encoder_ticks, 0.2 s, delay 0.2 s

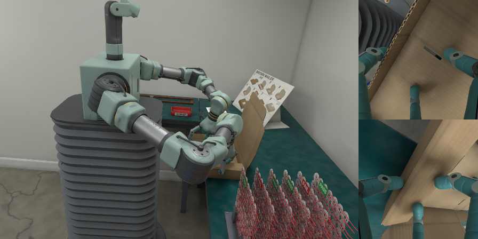R joints 71 39 -79 108 -124 90 132, 469 -103 54, 2 32 -95, 3 95 32, 51, tips 0 -33 135, 30 18 135, -29 16 134. L joints 79 29 -95 101 -123 111 98, 410 127 27, -28 7 -96, 47 88 -7, 89, tips 0 53 147, 47 -27 146, -39 -31 147. Torso joints 341. Base. Camera 267 -1028 661, 2 91 -41, 100 1 7
2857,2489,1144,3273,632,3070,3547,51,0,-33,135,30,18,135,-29,16,134,2945,2376,972,3197,648,3308,3159,89,0,53,147,47,-27,146,-39,-31,147,341,0,0,2048

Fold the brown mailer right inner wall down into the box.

2908,2408,1040,3239,544,3165,3583,45,0,-36,138,25,14,133,-22,13,133,2945,2366,957,3178,645,3312,3142,71,0,53,147,27,-11,143,-42,-28,148,341,0,0,2048
